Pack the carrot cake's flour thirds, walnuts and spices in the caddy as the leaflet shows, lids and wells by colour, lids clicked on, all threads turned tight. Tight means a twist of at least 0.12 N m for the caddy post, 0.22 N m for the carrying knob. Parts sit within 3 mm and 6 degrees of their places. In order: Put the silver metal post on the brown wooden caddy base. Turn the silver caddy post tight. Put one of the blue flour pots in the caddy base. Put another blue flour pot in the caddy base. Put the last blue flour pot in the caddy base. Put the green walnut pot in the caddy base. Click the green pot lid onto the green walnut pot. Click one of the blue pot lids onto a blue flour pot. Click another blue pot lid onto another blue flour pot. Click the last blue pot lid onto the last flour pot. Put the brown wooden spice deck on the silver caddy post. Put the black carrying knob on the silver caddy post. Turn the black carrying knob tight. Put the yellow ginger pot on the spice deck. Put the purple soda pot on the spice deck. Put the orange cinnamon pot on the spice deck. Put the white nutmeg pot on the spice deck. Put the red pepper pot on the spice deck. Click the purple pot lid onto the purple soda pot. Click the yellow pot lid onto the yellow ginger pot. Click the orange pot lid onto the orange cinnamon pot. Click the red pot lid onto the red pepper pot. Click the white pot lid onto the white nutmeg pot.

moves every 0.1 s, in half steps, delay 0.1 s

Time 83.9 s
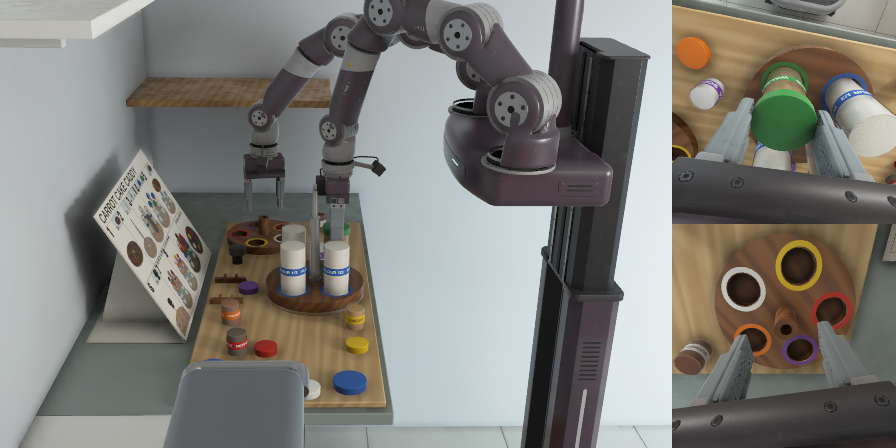C522 R462676714500600500403500477065e510569705 L507667655500600500502500400058e532546637

L504500498498500499513
hold
L502500497500500500500
hold
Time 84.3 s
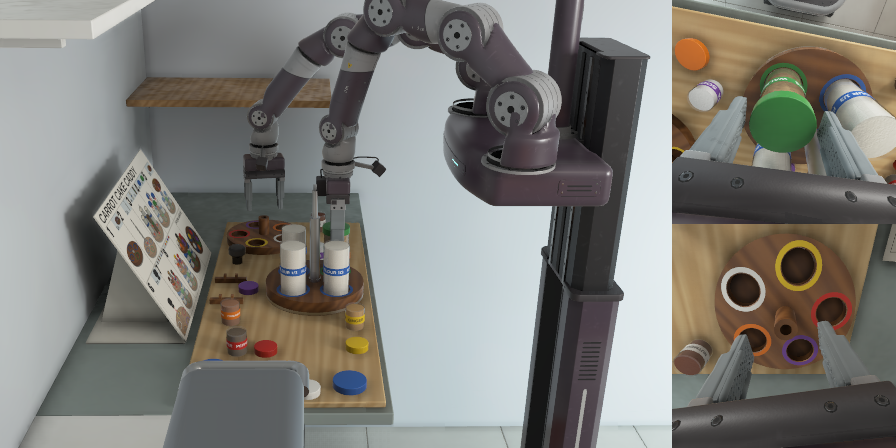C522 R462676714500600500403500477065e510569705 L507667654500600500502500400071e532547637

L501494498
L503482499
L504464498
L504438493
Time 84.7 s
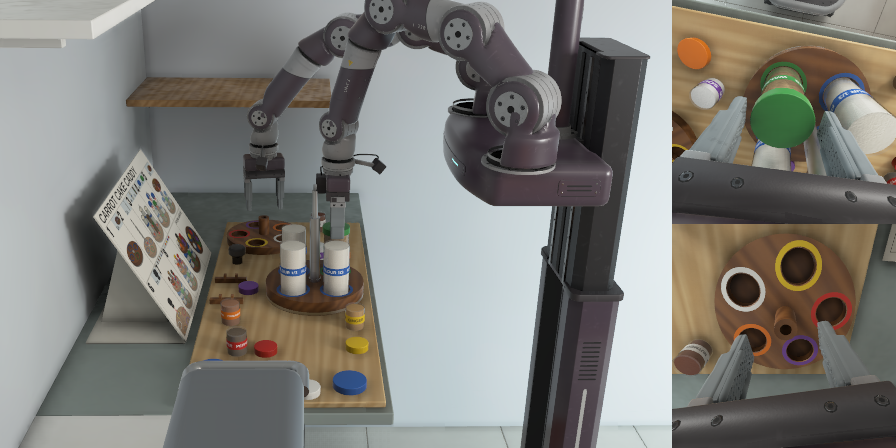C522 R462676714500600500403500477065e510569705 L507665654500600500502500400071e532545636

L505420482
L512446450
L521488415
L519514397
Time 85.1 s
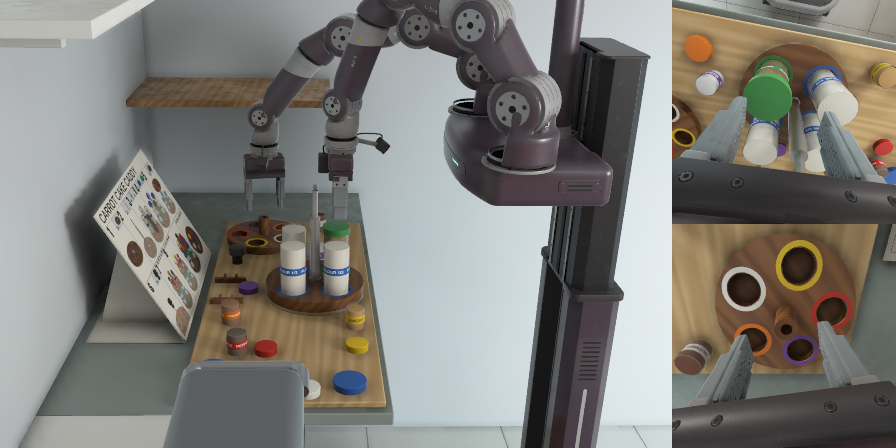C522 R462676714500600500403500477065e510569705 L509653647500600500502500400071e537534631

L512524392
L502528393
L492528393
L480528393
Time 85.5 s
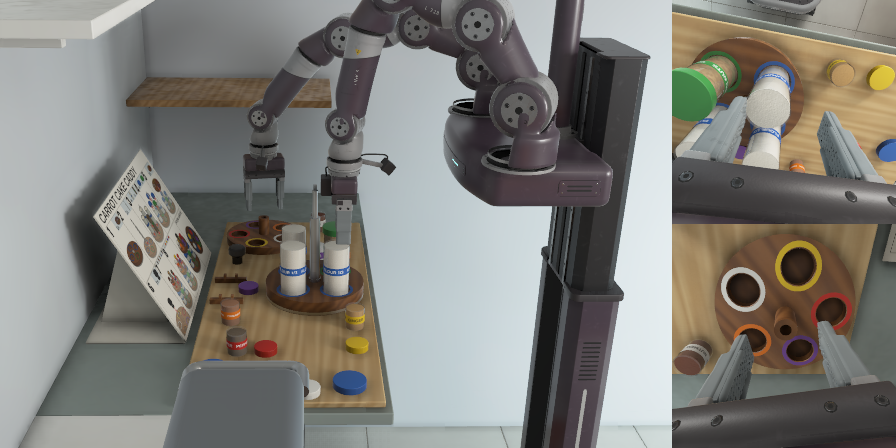C522 R462676714500600500403500477065e510569705 L510658625500600501502501400071e533534618

L471528396
L463530401
L458530402
L455528402
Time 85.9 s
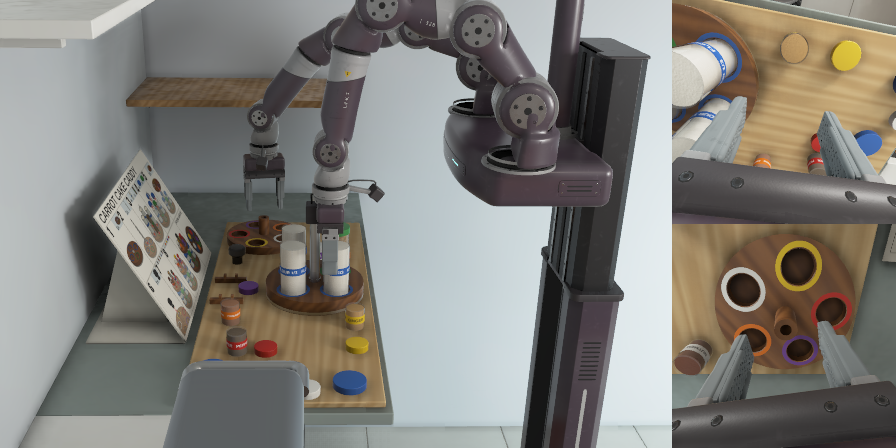C522 R462676713500600500403500477065e510569705 L503664604501600501502501400071e525540603

L454528404
L454528404
L454528404
L454528404
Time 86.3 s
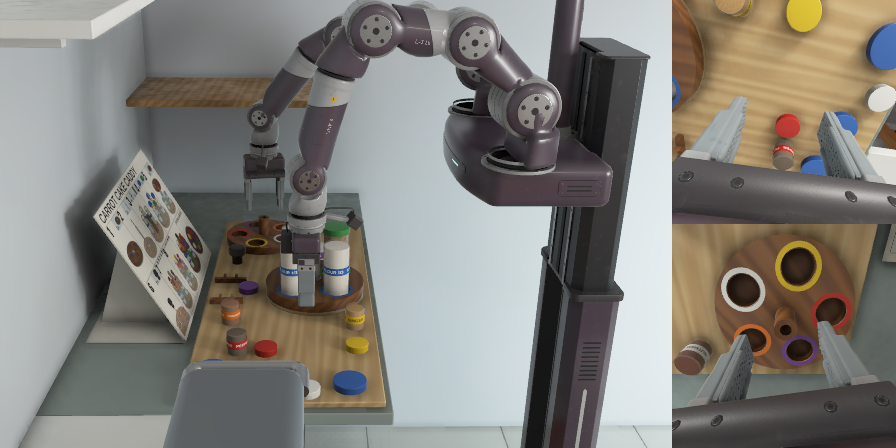C522 R462676713500600500403500477065e510569705 L494670587501600501502501400071e520548589

L454528404
L456526408
L460526416
L471528442
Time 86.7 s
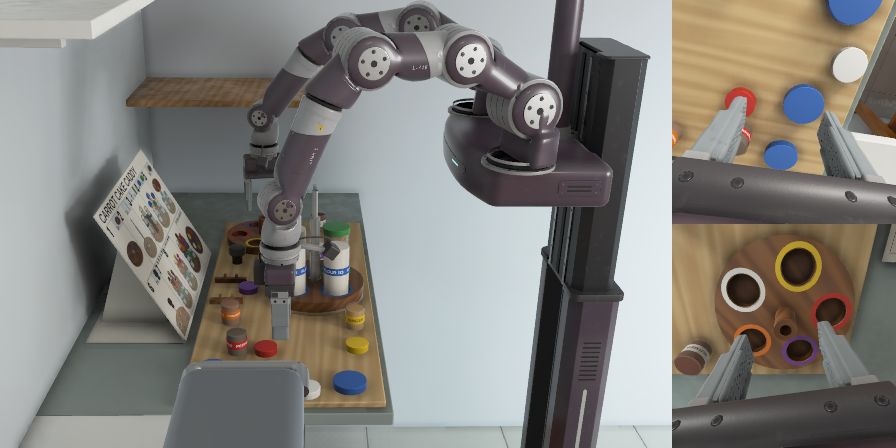C522 R462676713500600500403500477065e510569705 L482677565501600501502501400071e518558576

L487528469
L498518489
hold
hold
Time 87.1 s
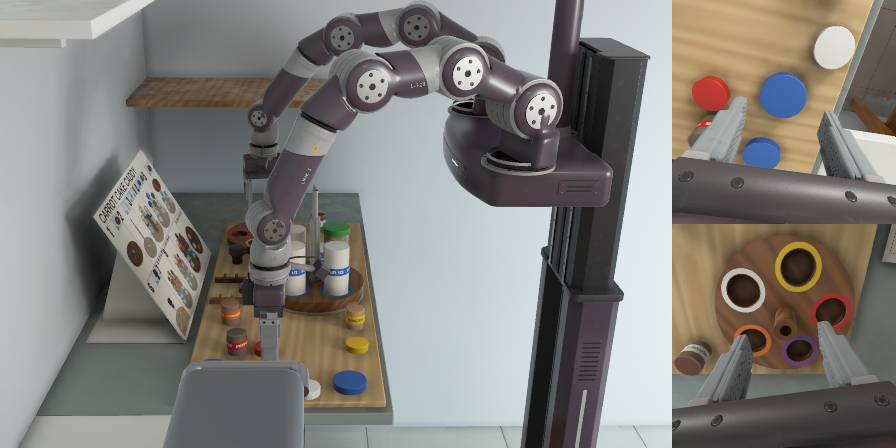C522 R462676713500600500403500477065e510569705 L479682559500600501502501400071e517566571

hold
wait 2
L502498501
L501498503
hold
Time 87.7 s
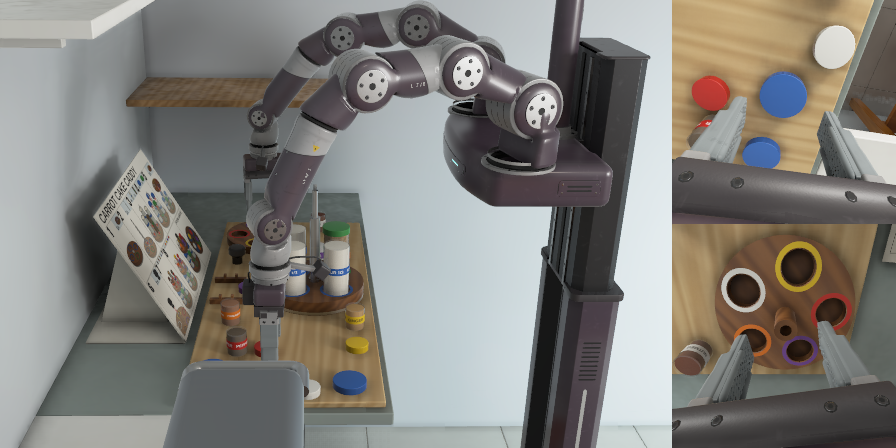C522 R462676713500600500403500477065e510569705 L479681559500600501502501400071e517566571

hold
hold
L501514498
L500534500499500502500
L500550500
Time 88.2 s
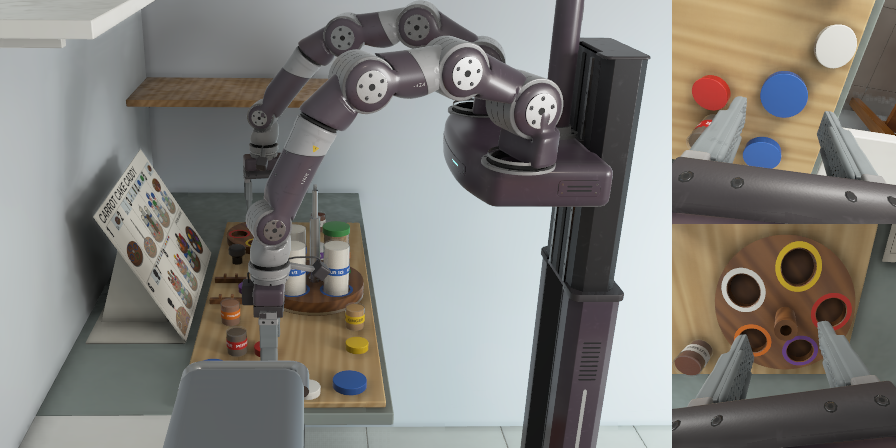C522 R462676713500600500403500477065e510569705 L479683559500600501502500400071e516567571

L502558501
L502552501
L502538501
L502518501
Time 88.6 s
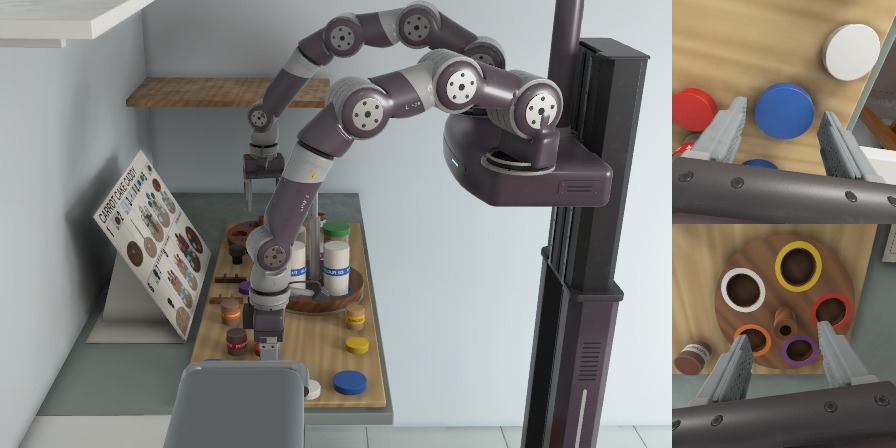C522 R462676713500600500403500477065e510569705 L479694559500600500502500400071e515578571

hold
L503498499
hold
L503498499498500499460
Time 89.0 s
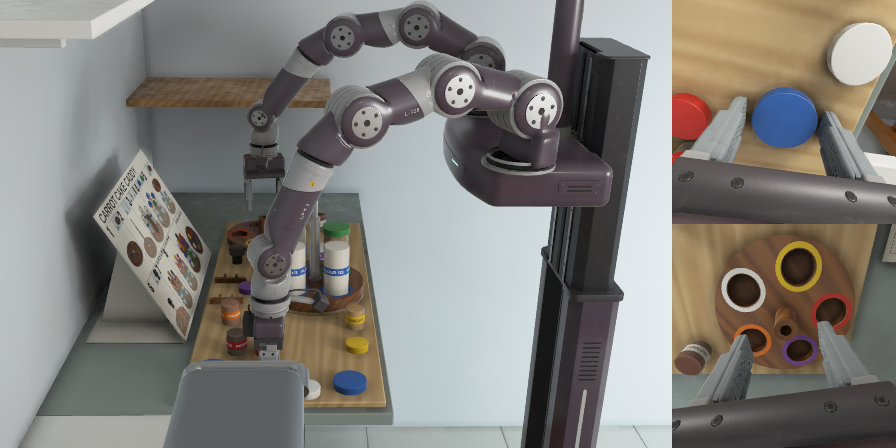C522 R462676713500600500403500477065e510569705 L479697559500600500502500400071e515581571

L502498501498500499460
L502498501500500500460
L502498501500500500490
L503496499500500500490
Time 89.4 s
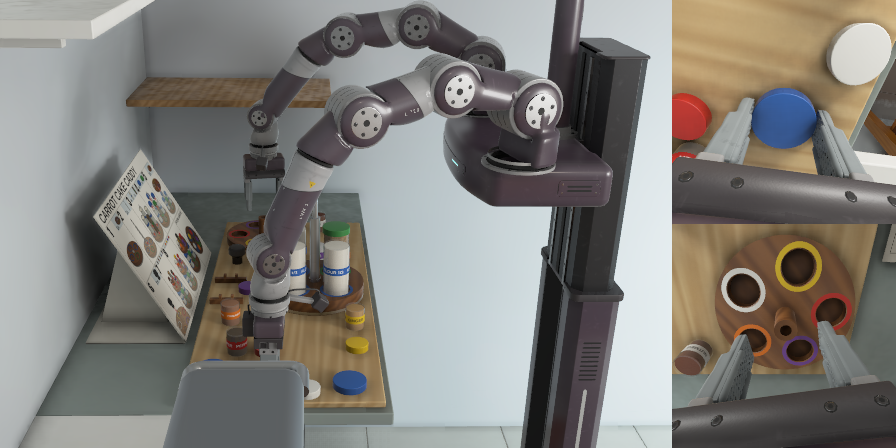C522 R462676713500600500403500477065e510569705 L479697559500600500502500400058e515581571

L502482501500500500490
L502462504
L503434517
L505416535
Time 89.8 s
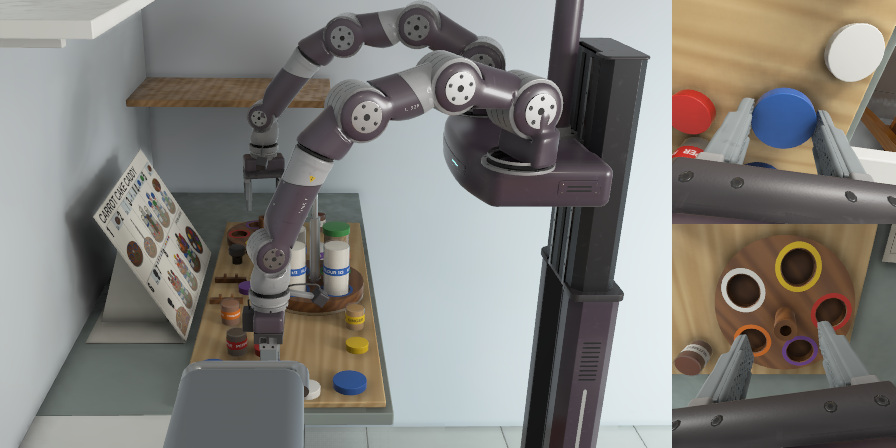C522 R462676713500600500403500477065e510569705 L479693559500600499503499400058e515577572

L508420560
L509434583
L511448599
L511458606
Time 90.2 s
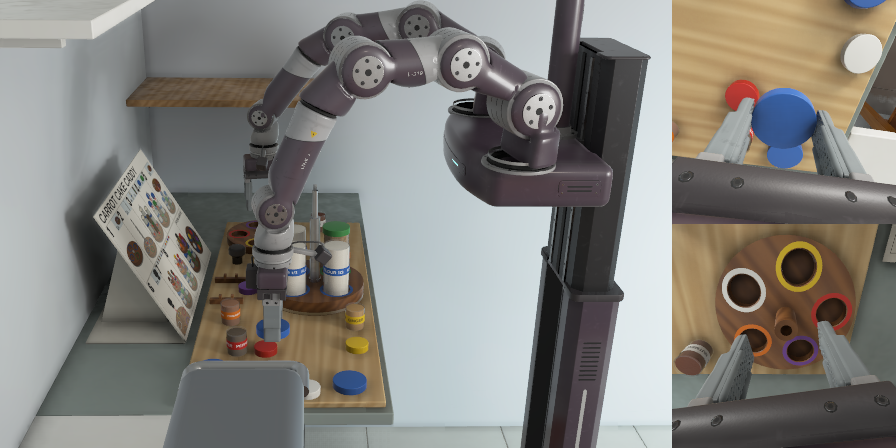C522 R462676713500600500403500477065e510569705 L480677571500600499502499400058e516560580

L511462609503500499500
L512462607
L511460606
L511462606
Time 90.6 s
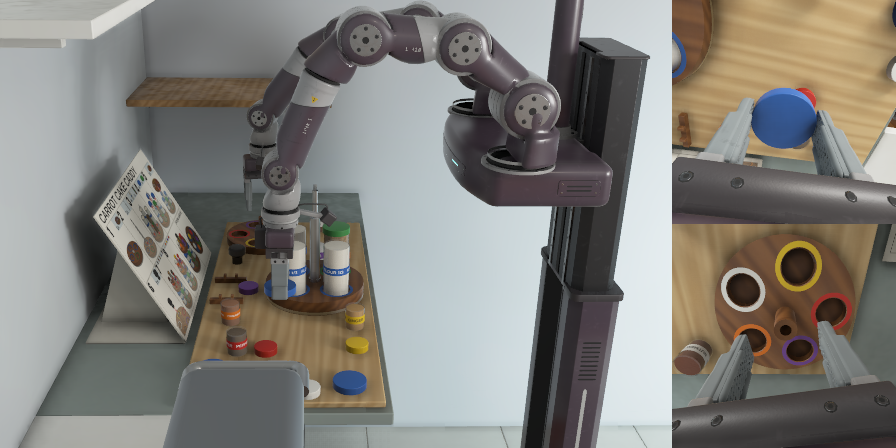C522 R462676713500600500403500477065e510569705 L481669593499600499503499400058e518551595

L512462607
L512462607
L510462603
L510466596
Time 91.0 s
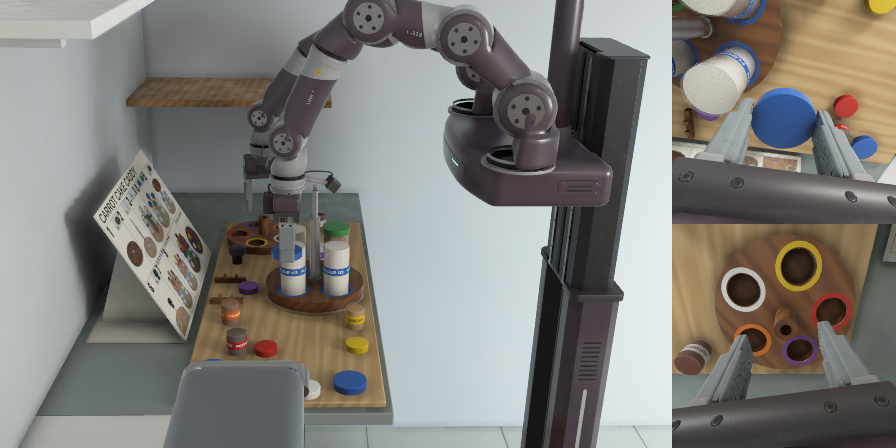C522 R462676714500600500403500477065e510569705 L483661616499600499503499400058e522545609

L509486569
L505506539
L502510516
hold
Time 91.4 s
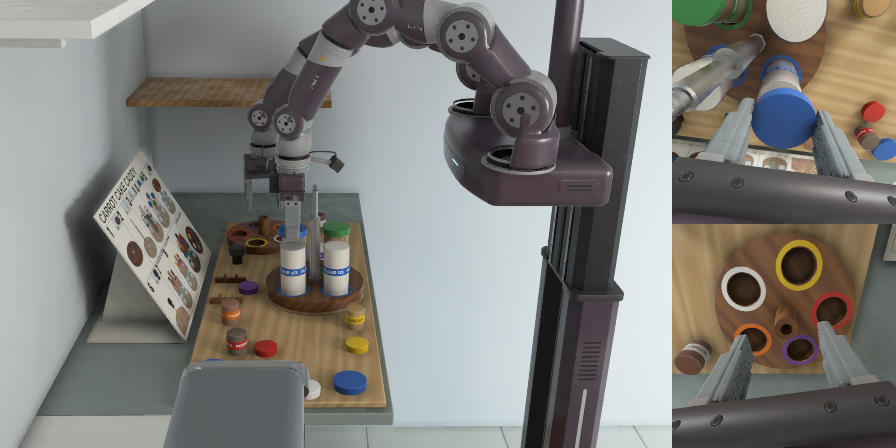C522 R462676714500600500403500477065e510569705 L485658631500600499503499400058e524544618

L504500498502502501500
L504498498
hold
hold
